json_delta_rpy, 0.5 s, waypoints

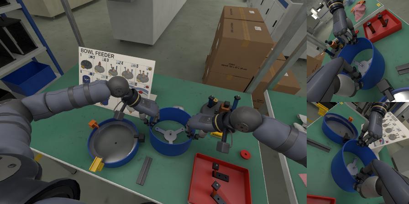R 438 -27 922, 0 1 -100, 28 96 1, 0, tips 14 43 124, 20 54 125, 4 53 125, -10 42 56, -22 41 51. L 437 158 922, 0 1 -100, -30 95 0, 0, tips 15 -41 124, 22 -52 126, 6 -51 125, -10 -41 57, -22 -41 52. Base. Head 20 48. Camera 125 27 1437, 63 23 -74, 34 -94 0

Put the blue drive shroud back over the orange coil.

{"right": {"position": {"x": 11.8, "y": -13.0, "z": 80.1}, "rotation": {"roll": -0.2, "pitch": -0.2, "yaw": 0.2}, "thumb": {"thumb_x": 4.8, "thumb_y": 30.4, "thumb_z": -16.4}, "index": {"index_x": -0.5, "index_y": -15.8, "index_z": -7.0}, "middle": {"middle_x": 1.1, "middle_y": -14.7, "middle_z": -8.2}, "ring": {"ring_x": -0.2, "ring_y": 0.6, "ring_z": -0.8}, "little": {"little_x": 0.4, "little_y": 0.0, "little_z": 0.0}}, "left": {"position": {"x": 10.0, "y": -12.3, "z": 80.9}, "rotation": {"roll": 0.0, "pitch": -0.1, "yaw": 0.3}, "thumb": {"thumb_x": 4.7, "thumb_y": -32.6, "thumb_z": -16.9}, "index": {"index_x": -3.5, "index_y": 17.9, "index_z": -9.0}, "middle": {"middle_x": -2.1, "middle_y": 15.8, "middle_z": -10.1}, "ring": {"ring_x": -1.0, "ring_y": -1.2, "ring_z": -1.1}, "little": {"little_x": 0.5, "little_y": 0.4, "little_z": 0.4}}}
